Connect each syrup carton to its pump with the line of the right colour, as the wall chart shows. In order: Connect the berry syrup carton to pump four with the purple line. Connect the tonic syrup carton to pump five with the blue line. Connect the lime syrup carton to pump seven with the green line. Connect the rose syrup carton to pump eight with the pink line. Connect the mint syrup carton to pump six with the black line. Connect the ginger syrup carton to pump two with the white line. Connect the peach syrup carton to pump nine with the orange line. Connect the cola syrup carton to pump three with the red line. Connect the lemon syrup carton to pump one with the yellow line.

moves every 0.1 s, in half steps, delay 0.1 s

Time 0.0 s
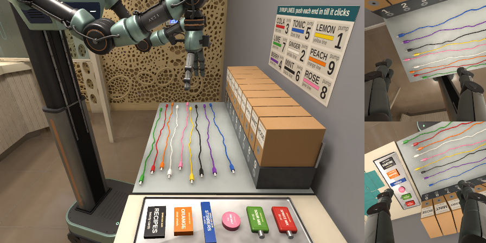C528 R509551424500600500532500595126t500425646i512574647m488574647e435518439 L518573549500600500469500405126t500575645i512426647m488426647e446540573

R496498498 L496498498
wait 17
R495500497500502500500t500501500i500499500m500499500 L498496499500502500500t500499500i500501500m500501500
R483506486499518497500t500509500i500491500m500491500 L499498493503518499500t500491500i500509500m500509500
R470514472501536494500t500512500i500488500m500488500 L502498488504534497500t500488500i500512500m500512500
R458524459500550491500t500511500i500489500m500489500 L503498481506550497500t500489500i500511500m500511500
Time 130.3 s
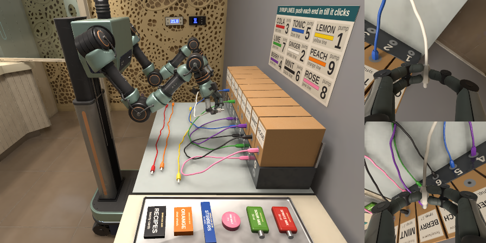C528 R537602466542590494549483585008t500486630i512511631m488511631e451599472 L541602591543590504456517588008t500514630i512489631m488489631e455599591

hold
hold
hold
hold
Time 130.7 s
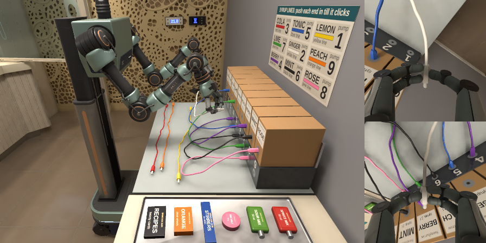C528 R538602467542590494549483585008t500486630i512511631m488511631e451599472 L541602592543590504456517588008t500514630i512489631m488489631e455599592

R502498517502490501500 L503502495487512502500
R509500534502478501500 L509504487475524505500
R513502548504468502500 L516508483464534508500
R515504556504462500500 L518510480458542511500
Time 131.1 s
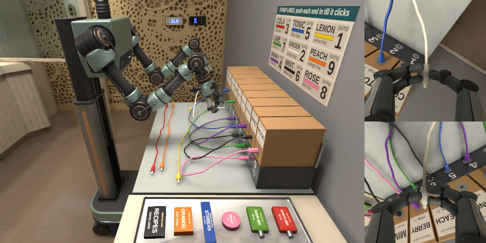C528 R539602472542591499540482590008t500486630i512511631m488511631e452599474 L543603589540591489465526590008t500514630i512489631m488489631e456599598

R517504561506458501500 L518510475453546511500
R517504561505458503500 L520510472450546512500
R519504558504460505500 L520514472451544510500
R521508554502462505500 L521522473455540508500
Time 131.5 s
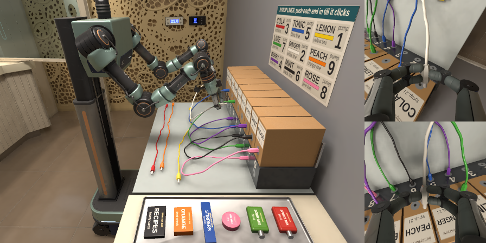C528 R543603485538591515512479597008t500486630i512511631m488511631e455597478 L547606583522583449490554584008t500514630i512489631m488489630e461592612

R523514542495472513500 L520544472465532506500
R523522528487482520500 L516566470478522504500
R525526516479490527500 L511584467487512502500
R524528506473496529500 L509592466
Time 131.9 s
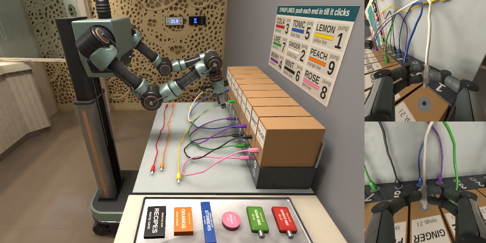C528 R548608493524596515496485599008t500486630i512511631m488511631e463591484 L551617577505570428504572570008t500514630i512489631m488489631e468587611

R520522501477500522500 L508582459
R512516499485500515500 L507566454
R504506497491500509500 L505544448
L503528445
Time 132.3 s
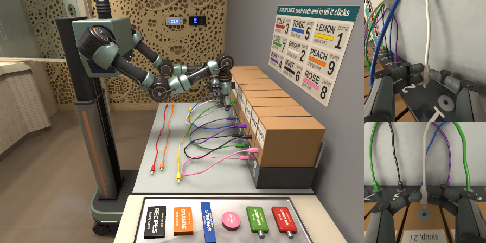C528 R552613493508600501496500600008t500486630i512511631m488511631e472581488 L553635566504569428504572569008t500514630i512489631m488489631e471586603

Ri500482487 L502518449
L501512460
L502506476
hold
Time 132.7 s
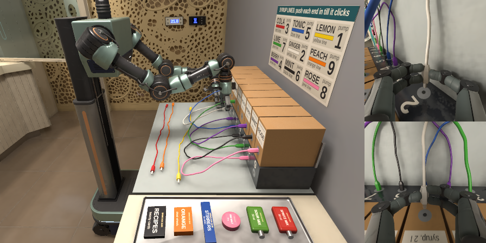C528 R552613493508600500496500600008t500486630i512511631m488511631e472580488 L554638558504569428504572569008t500514630i512489631m488489631e472586597

hold
R497498501
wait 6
R496496498
hold
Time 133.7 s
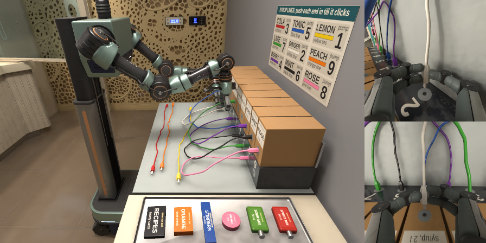C528 R552613493508600500496500600008t500486630i512511631m488511631e472580488 L554638558505569428504572569008t500514630i512489631m488489631e472586597

hold
hold
R512498499500502504500 L510498499501502503500
R525498500501504507500 L522496498500504504500
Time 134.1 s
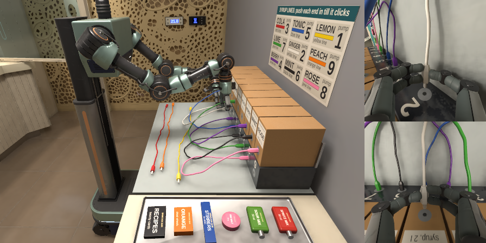C528 R552613493507600500496500600008t500486630i512511631m488511631e472581488 L554638558504569428504572569008t500514630i512489631m488489631e472586597

R528498499500504504500 L524496497499500502500
R519500499 L518498496501496498500
R512496499 L513498498501494494500
R509494500 L508496498501494494500
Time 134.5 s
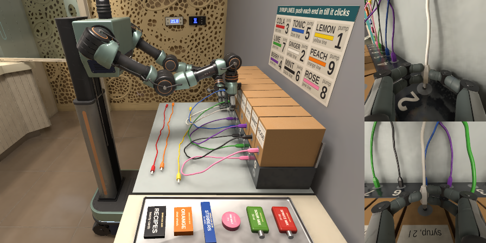C528 R558613493504600500499500600008t500486630i512511631m488511631e477574487 L559638557504569428503572569008t500514630i512489631m488489631e479578596

R509496500 L507498499500494496500
R510498499 L509496500500494496500
L506496501500496496500
hold
